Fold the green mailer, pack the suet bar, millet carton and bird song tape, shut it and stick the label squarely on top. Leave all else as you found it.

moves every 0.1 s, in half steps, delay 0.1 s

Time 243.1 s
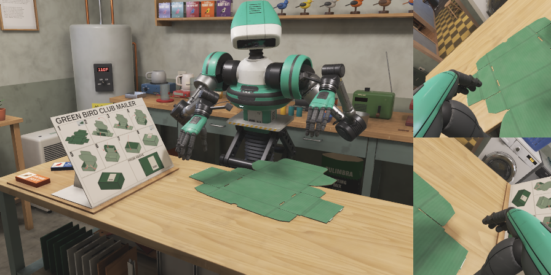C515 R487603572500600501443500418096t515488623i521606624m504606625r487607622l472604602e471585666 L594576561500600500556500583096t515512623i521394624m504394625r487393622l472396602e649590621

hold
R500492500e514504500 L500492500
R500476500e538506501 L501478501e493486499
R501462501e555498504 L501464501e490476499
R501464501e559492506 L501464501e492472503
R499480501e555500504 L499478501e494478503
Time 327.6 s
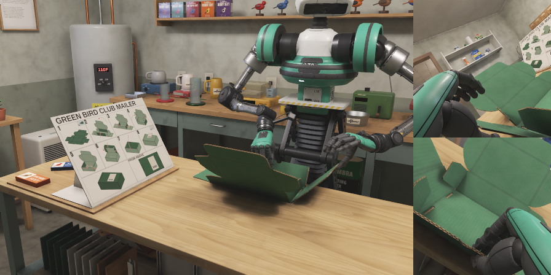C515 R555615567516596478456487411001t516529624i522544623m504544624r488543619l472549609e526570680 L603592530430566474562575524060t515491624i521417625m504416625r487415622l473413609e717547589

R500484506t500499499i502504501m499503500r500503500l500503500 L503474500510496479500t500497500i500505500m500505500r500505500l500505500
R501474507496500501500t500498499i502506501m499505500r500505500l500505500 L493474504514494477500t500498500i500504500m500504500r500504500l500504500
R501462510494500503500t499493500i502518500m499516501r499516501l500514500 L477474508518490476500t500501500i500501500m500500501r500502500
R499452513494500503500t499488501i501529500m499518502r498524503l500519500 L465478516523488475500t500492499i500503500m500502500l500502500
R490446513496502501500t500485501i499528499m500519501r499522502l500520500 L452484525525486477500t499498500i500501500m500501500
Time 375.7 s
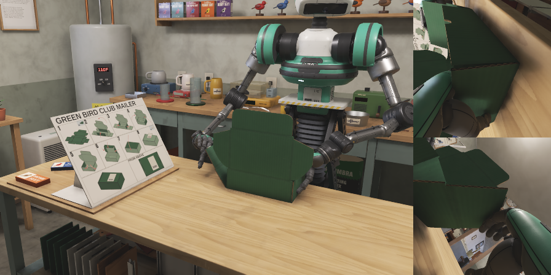C515 R497607569481545412543423452063t515508625i521586626m504586625r488586622l472588609e532573688 L572619524466569436588500452006t514463623i521442624m504443626r488441621l473441609e679571584

R533472473500476497500 Li500501500
R533474473500474497500
R537480472503472497500
R535484470504472499500
R535488470504474499500
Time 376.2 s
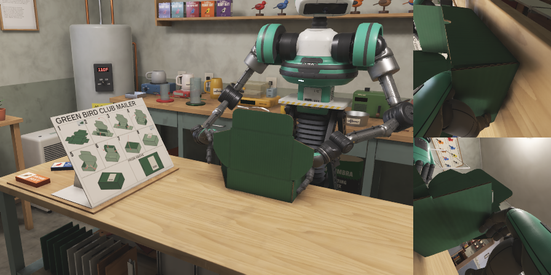C515 R507600562502547412551423461063t515508625i521585626m504586625r488586622l472588609e525569682 L572619524466569436588500452006t514463623i521442625m504443626r488441621l473441609e679571584

R535492470501474499500
R537496472503480500500
R534500475504486501500
R533506479506492503500e504502482
R534510480507494504500e506502486
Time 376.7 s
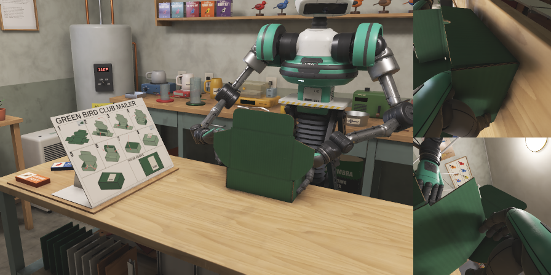C515 R516599555518549415557424468062t515508625i521584626m504586625r488586622l472588609e523567674 L572619524465569436588500452006t514463623i521442625m504443626r488441621l473441609e679571584

R533514482510498513500e500500494
R528518483511498520500i501503500
R524524484516500527500
R520526486517500528500
R511518492511500520500
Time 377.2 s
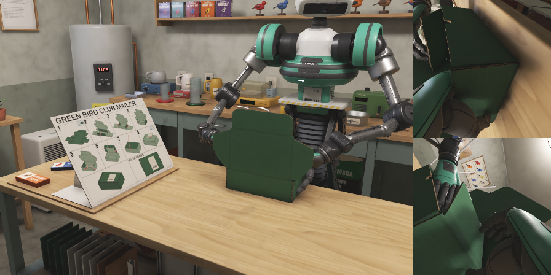C515 R523604552511560421568438462063t515508625i521586625m504586625r488586622l472588609e521566673 L572619524466569436588500453006t514464623i521442624m504443626r488441621l473441609e679571584

R504508496504500510500
Ri501500500
Rt500503500i501499500m500499500r500496500l500496500
R500502497501500501500t501510500i500495500m500497500r500495500l500495500
R500506497506500508500t502524497i500487499m501493499
